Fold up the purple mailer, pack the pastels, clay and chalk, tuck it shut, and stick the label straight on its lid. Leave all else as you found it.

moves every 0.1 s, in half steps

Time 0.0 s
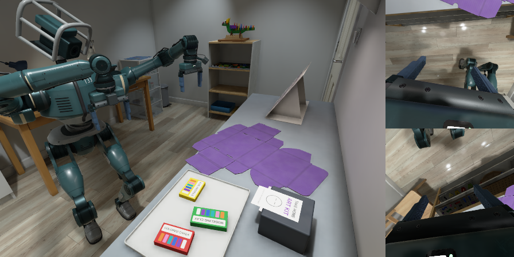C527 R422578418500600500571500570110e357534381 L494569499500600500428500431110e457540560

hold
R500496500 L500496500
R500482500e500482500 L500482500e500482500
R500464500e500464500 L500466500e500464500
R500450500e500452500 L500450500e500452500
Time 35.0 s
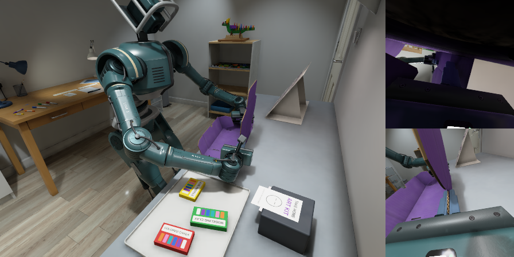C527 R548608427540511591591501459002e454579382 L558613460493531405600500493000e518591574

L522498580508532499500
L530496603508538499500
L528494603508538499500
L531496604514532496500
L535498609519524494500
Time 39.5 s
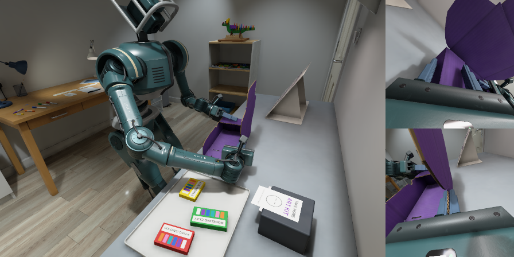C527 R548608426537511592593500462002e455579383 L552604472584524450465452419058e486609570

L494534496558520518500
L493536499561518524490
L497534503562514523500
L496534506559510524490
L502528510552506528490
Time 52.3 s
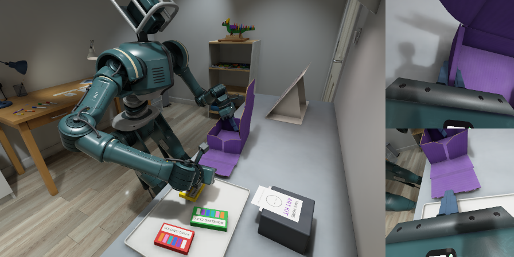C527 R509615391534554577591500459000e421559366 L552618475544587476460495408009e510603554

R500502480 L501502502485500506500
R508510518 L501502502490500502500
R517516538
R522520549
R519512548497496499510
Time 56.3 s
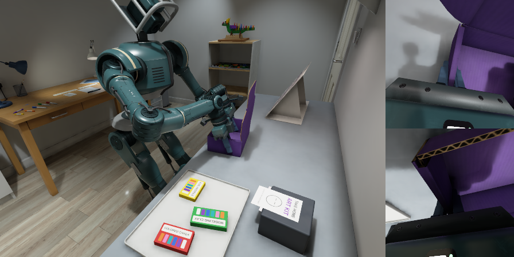C527 R536617426534593488540498592013e465561378 L552618475545587481461500408009e511603552

hold
R498506496497502503494
R498502496497502503494
R500500500499502503495
R500502500499502498497
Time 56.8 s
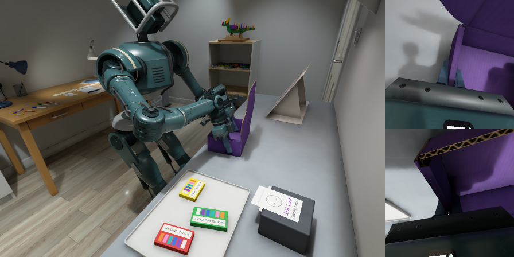C527 R535617426533593486540499592009e466560379 L552618475545587481461500408009e511603552

R500512500494502485500
R502522499486502473500
R500532500490502478507
R496540502
R496536502
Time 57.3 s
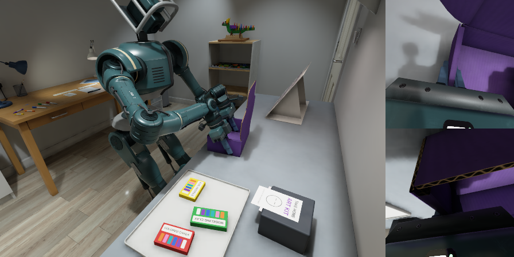C527 R536619426545587481540499592010e464563378 L552618475545587480460500408009e511603552

R496538502499502498510
R496538500
R496536500
hold
hold
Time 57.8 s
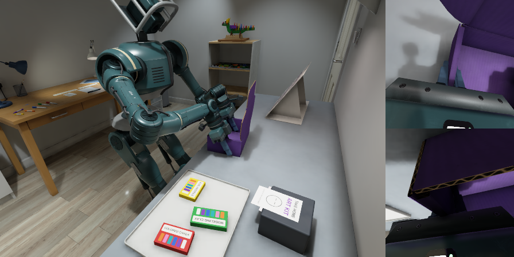C527 R536620426544588482540499591020e464563378 L552618476545587480460500408009e511603552

R497534499496500495492
hold
hold
hold
hold
R501490497495502493512
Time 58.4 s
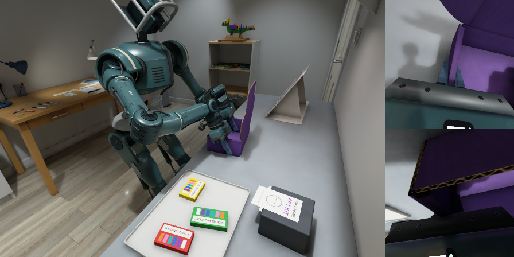C527 R536620426543588482540498592012e464563378 L552618476545587481461500408009e511603552

R503446497495500493518
R507404497
R498390496498502496540
R481412487505512507540
R462438473514524516537
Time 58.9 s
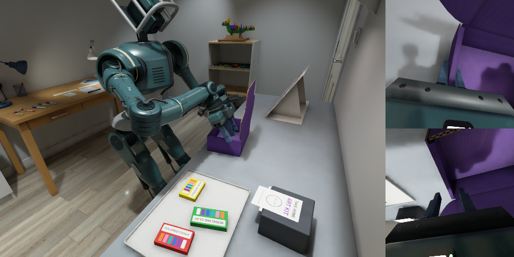C527 R534600425543588481543499590048e464554376 L552618475546587480460500408009e511603553

R441468460522536525500
R427484454527544532500
R421494450528548534500
R423496449528548534500
R430500446526550528500
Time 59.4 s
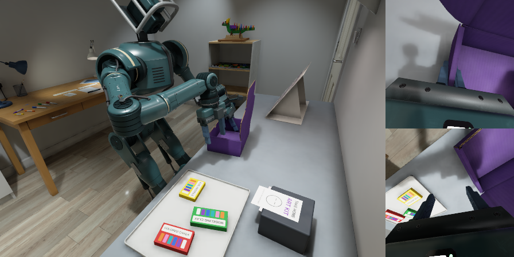C527 R516595413512599492574496567076e453550369 L552618475546587480460500408009e511603553

R439504442520554522500
R449512435513560514500
R458518429505564507500
R465522426501564502500
R467524425500564500500
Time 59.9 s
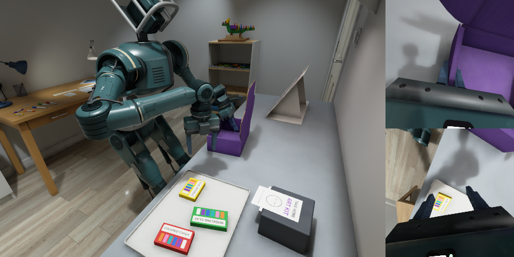C527 R504598396500600501598500519076e435550364 L552618475546587480460500408009e511603553

R468524427500566500500
R468524427498566501500
R467522425498566501500
R469522430500560500500
R480514454500538500500
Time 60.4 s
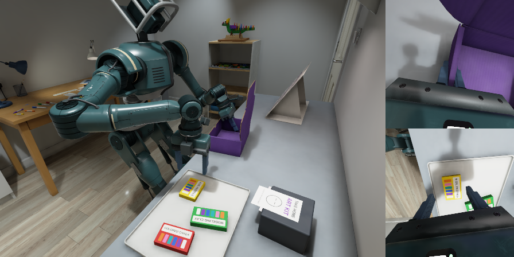C527 R495604377500600501592500462076e421548363 L552618475546587480460500408009e511603553

R493506484500514500500
hold
hold
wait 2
R503500501
hold
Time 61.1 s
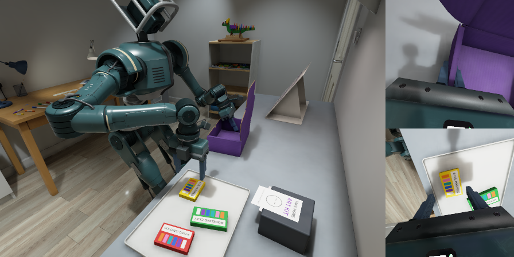C527 R494604375500600501590500456076e420548363 L552618475546587480460500408009e511603553

hold
hold
R504530498500500500506
R508560499
R506566499500498500500
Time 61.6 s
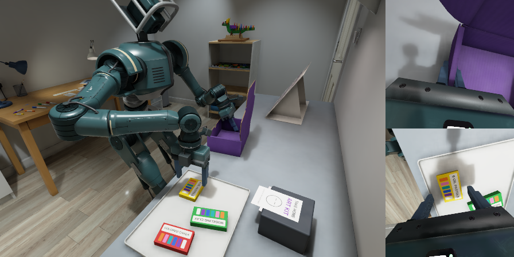C527 R496612374500600501590500456082e421549364 L552618475546587480460500408009e511603553

R504550498
R500542500
R500536500
R500522500
hold
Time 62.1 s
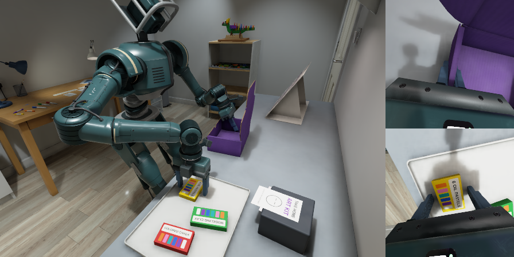C527 R496621374500600501590500457082e422553364 L552618475546587480460500408009e511603553

hold
R500500500500500500497
hold
R500500500500500500497
hold
R500500500500500500497
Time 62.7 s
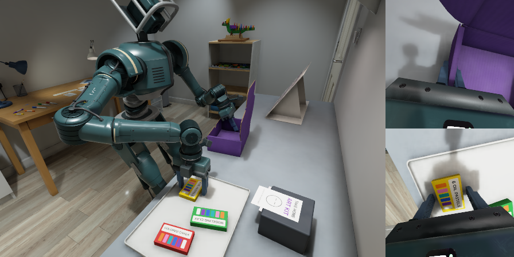C527 R496621374501600501590500457075e422553364 L552618475546587480460500408009e511603553

hold
R500500500500500500497
hold
R500500500500500500497
hold
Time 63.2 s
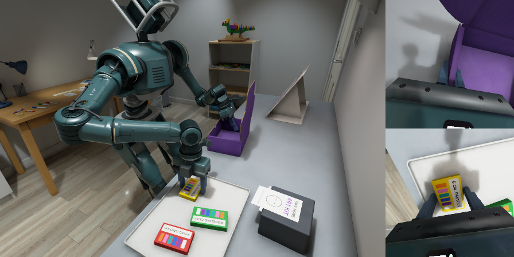C527 R496621374501600501590500457066e422553364 L552618475546587480460500408009e511603553

R500502500500500500497
hold
R500500500501500502497
R500500500
R500500500500500500497
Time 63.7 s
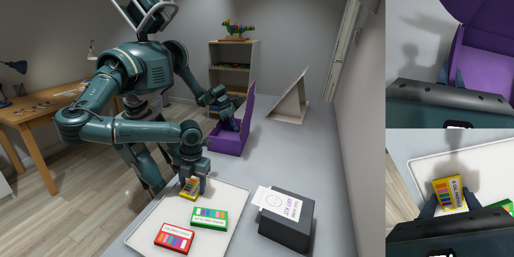C527 R496621374500600501590501457061e422553364 L552618475546587480460500408009e511603553

hold
R500500500500500500497
hold
hold
R500500500500500500497
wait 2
R500464500
R502432504500496500500
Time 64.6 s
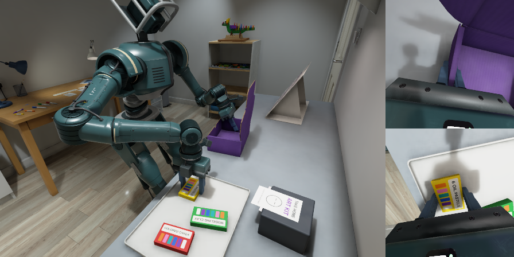C527 R496619374500600501590501457057e422552364 L552618475546587480460500408009e511603553

R511424519499482498500
R518442536500466500500
R525456552500452500500e534492498
R529466561500442500500
R529470566500436500500
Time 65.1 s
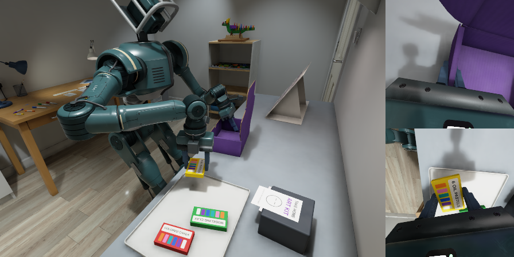C527 R500604384501600500599499488057e427549363 L552618475546587480460500408009e511603552

R530472568501436502500
R530470568500436500500
R531472570500436500500
R533472569500438500500
R537476573500440500500
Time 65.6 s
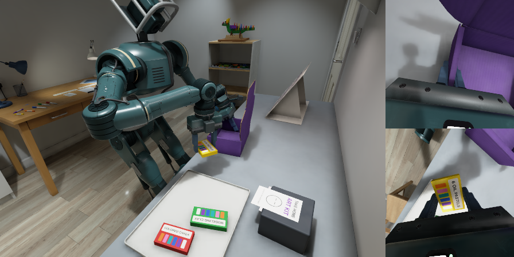C527 R508596402500600500590500544057e442550366 L552618475546587480460500408009e511603553

R546482580500444500500
R557490589500450500500
R567496597500454500500
R573500606502458499500
R575502607502460499500
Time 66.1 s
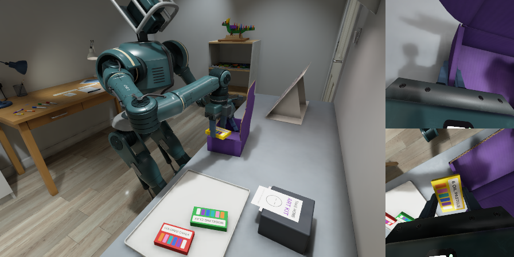C527 R523594426500600500561500579057e467551377 L552618475546587480460500408009e511603552

R571506602500462500500
R558522582499468498500
R540542557499478498500
R521568528502490499500
R509582509
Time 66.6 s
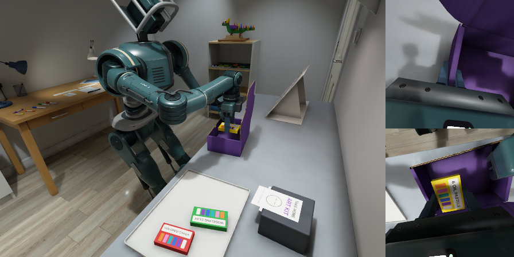C527 R536602444500600500540500591057e483554391 L552618475546587480460500408009e511603552

R500586500
R499578498
R499562498
R499544498500500500512
R500522500
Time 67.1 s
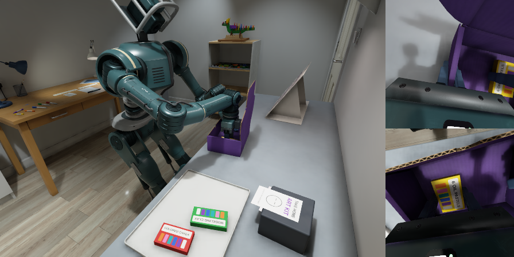C527 R536620444500600501541500591059e481562393 L552618475546587480460500408009e511603552

hold
R500500500
hold
hold
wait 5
R499452498
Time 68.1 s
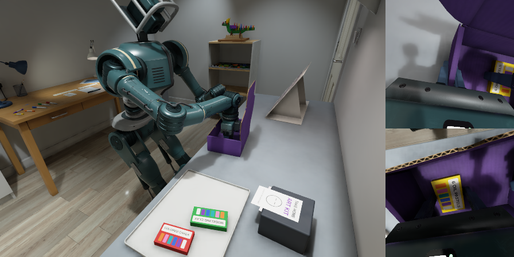C527 R536621444500600501541500591069e481563393 L552618475546587480460500408009e511603552

R499406498
R499388494499502498500
R493402488500510500509
R480430465501528502500
R467460440501546502500
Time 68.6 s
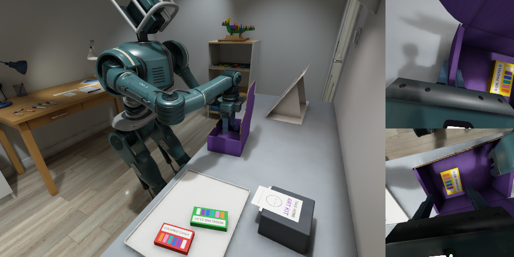C527 R534598441500600501548499587078e480552388 L552618475546587480460500408009e511603552

R457482423500560500500
R452492416500566500500
R451496414499568503500
R453496414499568503500
R453496414500568500500
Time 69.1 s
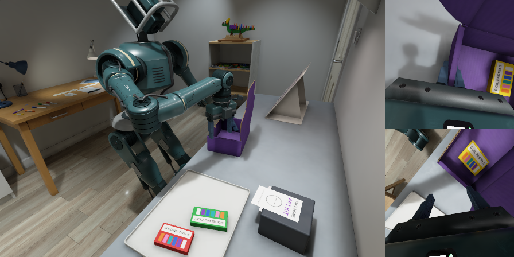C527 R522595419500600500588500547078e463552374 L552618475546587480460500408009e511603553

R456498415500568500500
R464500418500568500500
R473506420501566502500
R481510423501566502500
R486512423498568501500
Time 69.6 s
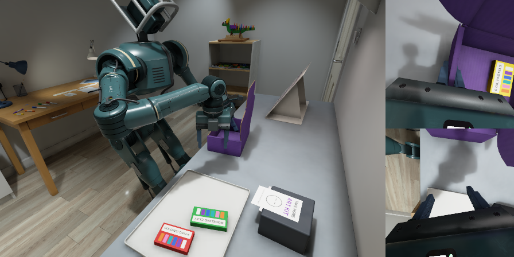C527 R514595398500600501599500488078e446551367 L552618475546587480460500408009e511603553

R488512424498568501500
R491512425500568500500
R491514425500568500500
R489514426498568501500
R489514426498566501500
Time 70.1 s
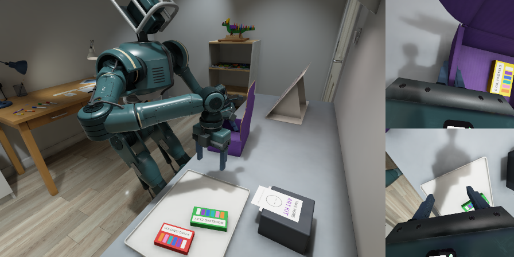C527 R511599379500600501574501432078e437551365 L552618475546587480460500408009e511603552

R490512423500566500500
R490512423500568500500
R488512424500568500500
R489514426498568501500
R489514426497566499500
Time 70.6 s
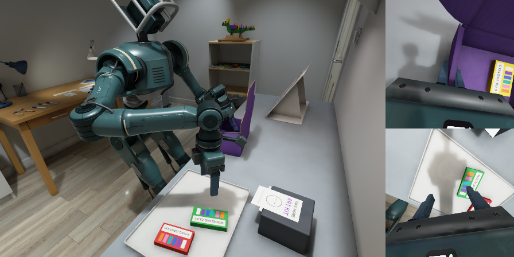C527 R508602359500600501521501402078e433551364 L552618475546587480460500408009e511603552

R489514426497566499500
R491512430500562500500
R495508454500540500500
hold
hold
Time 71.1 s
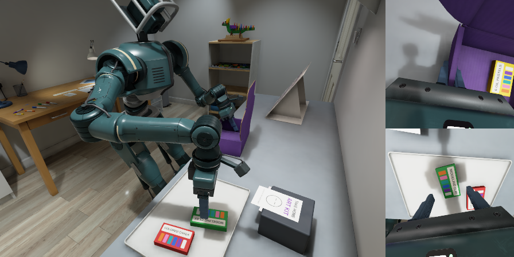C527 R507605345500600501479501402078e433551364 L552618475546587480460500408009e511603552

hold
R503530497500502500500
R508560492
R508566494
R505550498
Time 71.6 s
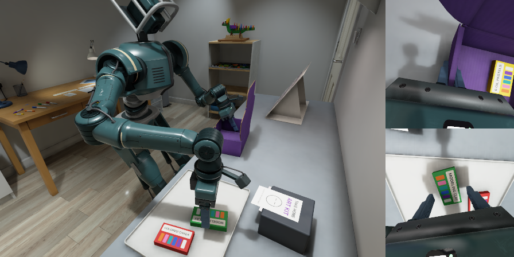C527 R508614344500600501478501402078e435554365 L552618475545587480460500408009e511603552

R502540499
R500536500
R500522500
hold
hold
R500500500500500500497
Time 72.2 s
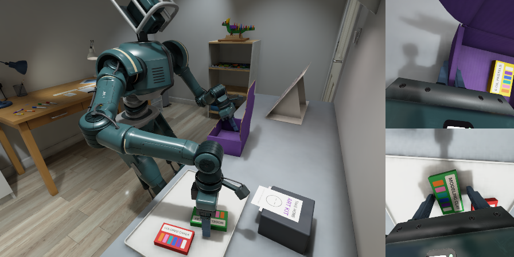C527 R508621344500600501478501402078e436557366 L552618475546587480460500408009e511603552

hold
R500500500500500500497
R500500500500500500497
hold
R500500500500500500497
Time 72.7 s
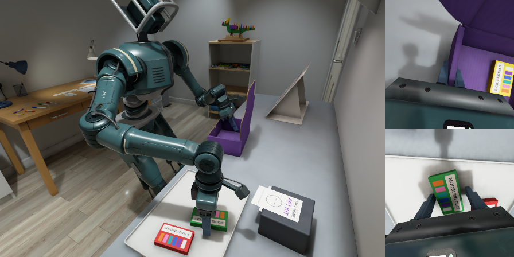C527 R508621344500600501478501402072e436557366 L552618475546587480460500408009e511603552

hold
R500500500500500500497
hold
R500500500500500500497
hold
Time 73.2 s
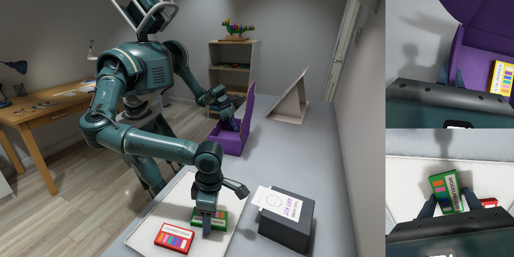C527 R508621344500600501478501402063e436557366 L552618475546587480460500408009e511603552

R500500500500500500497
hold
R500500500500500500497
hold
R500500500500500500497
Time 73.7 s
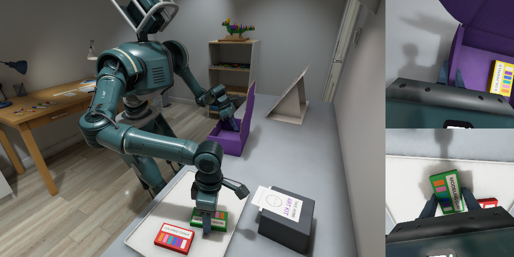C527 R508621344500600501478501402057e436557366 L552618475546587480460500408009e511603552

hold
R500500500500500500497
hold
R500500500500500500497
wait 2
R501464502
R500432504500496500500
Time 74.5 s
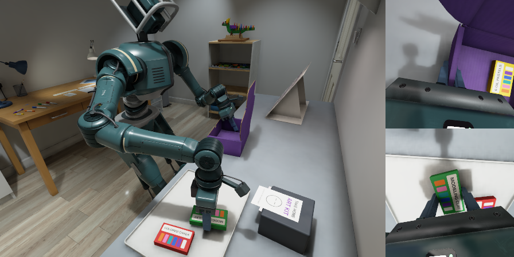C527 R508616345500600501479501402054e436556366 L552618475545587480460500408009e511603552

R504426518500482500500
R505446537500464500500
R508466553500448500497
R508478562500440500500
R508484568500436500500
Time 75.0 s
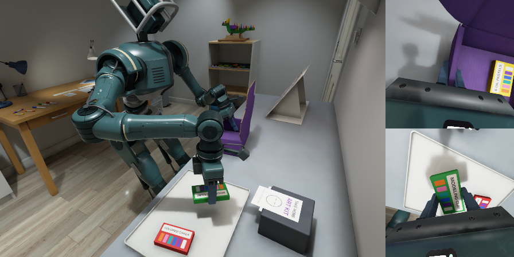C527 R509605356500600500518500402054e434552364 L552618475546587480460500408009e511603552

R508484568500436500500
R508482568501436502500
R508482568501436502500
R508484568500434500500
R508484568502434499500e513492501
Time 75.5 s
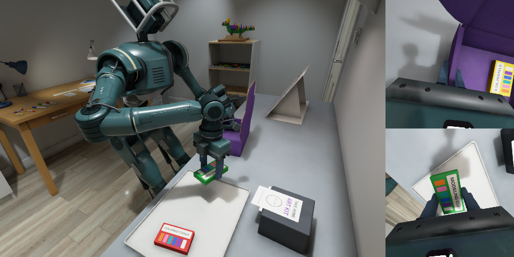C527 R511601374500600500570500429054e436552365 L552618475546587480460500408009e511603552

R510484568502436499500
R510484568500436500500
R508484567500436500500
R508482568501436502500
R508482567501436502500
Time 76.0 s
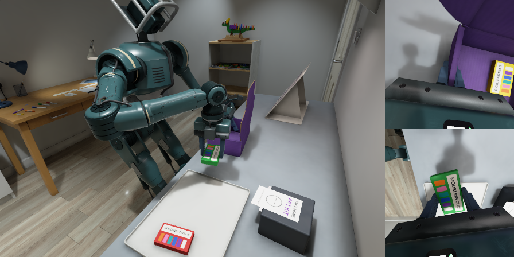C527 R513597392500600500598500479054e442551366 L552618475546587480460500408009e511603553

R508484568500436500500
R511486569502436499500
R517488573500436500500
R528490579500436500500
R538494586500436500500
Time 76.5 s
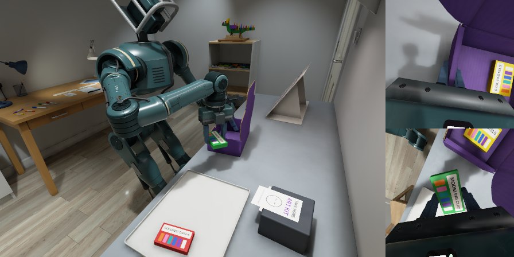C527 R518594411500600500593500536054e454551369 L552618475546587480460500408009e511603553

R547498591502436499500
R551500596500436500500
R554500597500436500500
R553502595500436500500
R549510586502442499500
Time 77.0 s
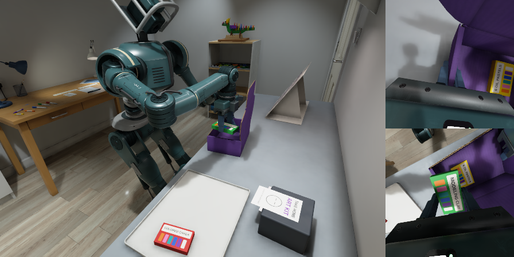C527 R531594435500600500558500581054e475552383 L552618475546587480460500408009e511603552

R543522573502450499500
R527546547500468500500
R512570523500484500500
R502582505
R500578500
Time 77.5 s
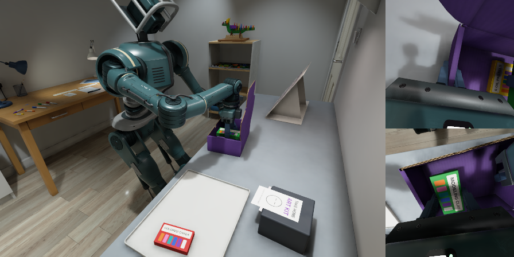C527 R536609444499600500540500592054e482557392 L552618475546587480460500408009e511603552

R500562500
R500544500499500498513
R500522500
R499508498
hold
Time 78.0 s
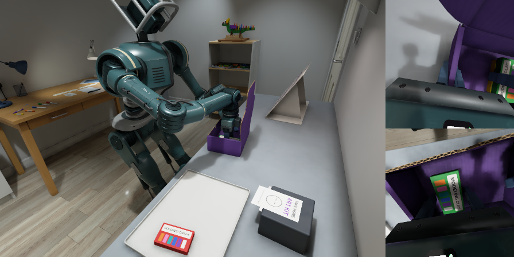C527 R536617444500600500540500592067e481561392 L552618475545587480460500408009e511603552

hold
hold
R500456500
R500412500500502500515
R497396493500506500500
R489416481501516502500
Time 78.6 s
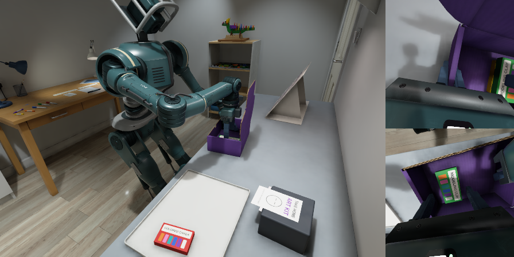C527 R536604444501600500542500591080e482555391 L552618475546587480460500408009e511603552

R478444460501532502500
R466470438500550500500
R459488426500560500500
R455494424501564502500
R455496422501564502500
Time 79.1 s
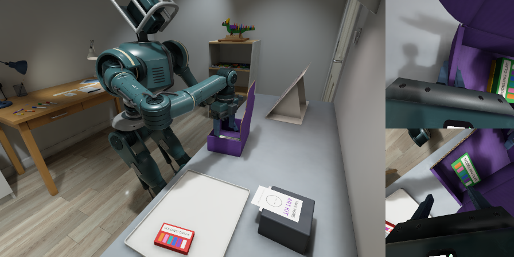C527 R527595428500600501576499565082e470552379 L552618475545587480460500408009e511603552

R456496421500564500500
R456496421500564500500
R457498423498564501500
R458500420499564503500
R460504419501564502500
